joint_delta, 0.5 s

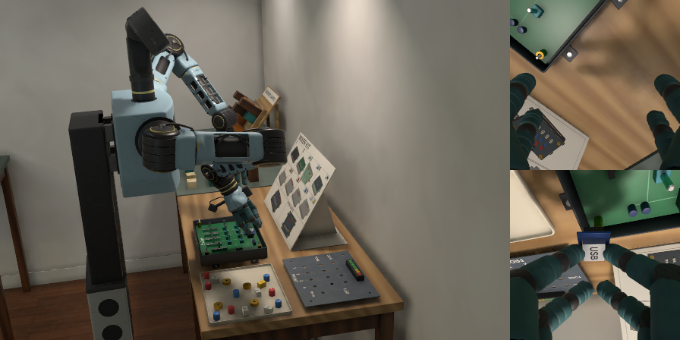R joints 84 -2 -117 110 -126 87 -132, 347 31 110, 45 -13 -88, 28 96 0, 14, tips 18 -16 131, 19 14 131, -19 9 130, -19 -10 129. L joints -26 126 -7 132 94 -42 -3, 330 330 154, -1 0 -100, -65 76 0, 99, tips 19 58 131, 19 -58 131, -19 -58 131, -19 57 131. Torso joints 832. Base. Camera -19 -1616 902, 21 92 -34, 97 -24 -4

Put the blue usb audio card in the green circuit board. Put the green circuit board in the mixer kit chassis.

R503510497517495501508486t500504499i498494498m500500500r500500500 L502508506512494499518499t500500500i500500500m500500500r500501500 B523545553
